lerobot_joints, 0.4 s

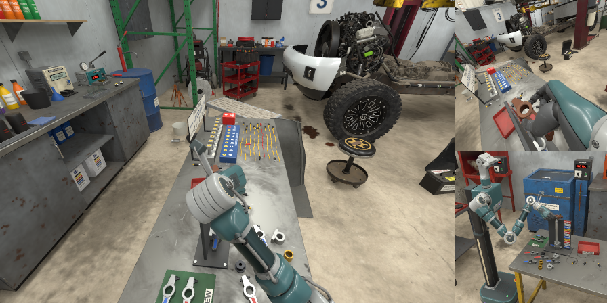R joints 39 3 -40 114 -19 -103 105, 596 25 1121, 65 40 -65, 53 -85 1, 19, tips 14 21 124, 16 64 125, 6 45 63, -10 42 56, -22 42 51. Torso joints 767. Base. Camera 143 -1 1508, 84 0 -55, 0 -100 0
{"j1.pos": 39.2, "j2.pos": 2.8, "j3.pos": -40.1, "j4.pos": 113.5, "j5.pos": -19.2, "j6.pos": -103.1, "j7.pos": 105.4, "grip.pos": 20, "thumb_x.pos": 14.2, "thumb_y.pos": 20.6, "thumb_z.pos": 124.3, "index_x.pos": 16.4, "index_y.pos": 64.1, "index_z.pos": 125.4, "middle_x.pos": 6.3, "middle_y.pos": 45.0, "middle_z.pos": 62.9, "ring_x.pos": -9.6, "ring_y.pos": 42.1, "ring_z.pos": 56.0, "little_x.pos": -21.9, "little_y.pos": 42.1, "little_z.pos": 50.5, "t1.pos": 766.7, "forward.pos": 0.0, "left.pos": 0.0, "turn_left.pos": 0.0}

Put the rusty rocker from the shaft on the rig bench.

{"j1.pos": 38.7, "j2.pos": 11.6, "j3.pos": -33.1, "j4.pos": 113.4, "j5.pos": -9.4, "j6.pos": -95.9, "j7.pos": 102.9, "grip.pos": 4, "thumb_x.pos": 21.7, "thumb_y.pos": 56.4, "thumb_z.pos": 112.3, "index_x.pos": 21.0, "index_y.pos": 31.4, "index_z.pos": 110.3, "middle_x.pos": 6.3, "middle_y.pos": 45.0, "middle_z.pos": 62.9, "ring_x.pos": -10.6, "ring_y.pos": 43.1, "ring_z.pos": 56.0, "little_x.pos": -21.5, "little_y.pos": 42.1, "little_z.pos": 50.4, "t1.pos": 766.9, "forward.pos": 0.1, "left.pos": 0.0, "turn_left.pos": 0.0}
